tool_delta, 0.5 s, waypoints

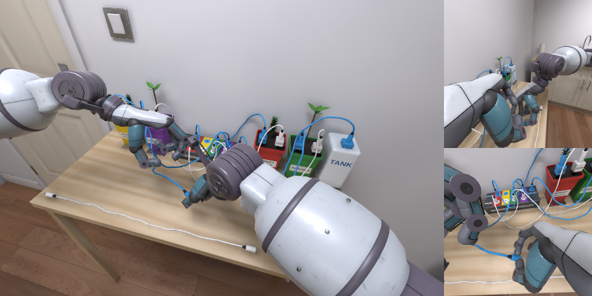R -77 490 346, -66 74 -8, 45 48 75, 0, tips 23 45 133, 35 69 134, 9 54 80. L -125 362 365, 33 83 -44, -91 15 -39, 13, tips 24 -35 133, 26 -82 135, 9 -54 92. Base. Camera 578, 1 65 76, 100 -2 0

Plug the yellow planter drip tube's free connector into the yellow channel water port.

R524477501533530496500t505515492i495487492m500501498 L480493554501502500499t500501500i500500500m500499500 B500499500
